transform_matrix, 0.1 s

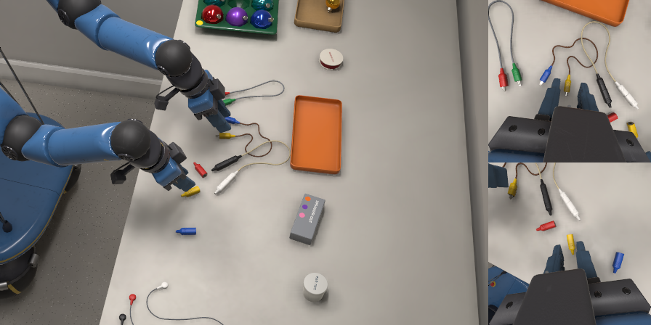R 703 -273 65, 38 33 -86, 66 -75 0, 24. L 744 -88 64, 48 12 -87, 25 -97 0, 31. Camera 949 -1210 1398, -8 60 -79, 97 22 7
right matrix: 0.651 0.657 0.381 0.703 0.568 -0.754 0.329 -0.273 0.504 0.002 -0.864 0.065; gripper: 0.024
left matrix: 0.838 0.251 0.484 0.744 0.219 -0.968 0.122 -0.088 0.499 0.004 -0.866 0.064; gripper: 0.031

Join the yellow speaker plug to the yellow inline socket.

right matrix: 0.650 0.658 0.380 0.706 0.569 -0.753 0.330 -0.271 0.503 0.002 -0.864 0.052; gripper: 0.032
left matrix: 0.838 0.251 0.484 0.747 0.219 -0.968 0.122 -0.087 0.500 0.004 -0.866 0.051
